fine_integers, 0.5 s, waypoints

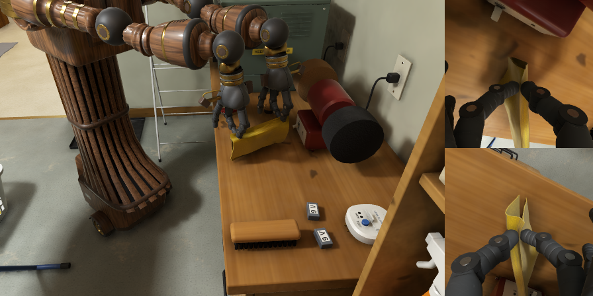R 769 -39 104, 11 3 -99, -95 28 -10, 0, tips 0 -9 146, 23 82 143, 0 9 147, -23 82 143. L 811 113 105, 22 -4 -98, 90 -37 22, 0, tips 0 11 146, 23 -82 143, 0 -7 148, -23 -82 143. Camera 1242 -628 600, -54 60 -59, 75 66 -1
76947,-3919,10366,-18237,24260,-700,4,0,-892,14553,2303,8163,14304,0,882,14690,-2303,8215,14331,81129,11289,10529,24698,16627,2405,0,0,1099,14634,2303,-8218,14302,0,-658,14765,-2303,-8213,14322

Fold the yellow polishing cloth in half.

79135,-4625,12265,-17772,23644,-1146,0,0,-168,14310,2303,8198,14241,0,-97,14315,-2303,8177,14350,83324,10673,12314,24029,16302,3425,0,0,133,14257,2303,-8182,14320,0,525,14285,-2303,-8157,14336
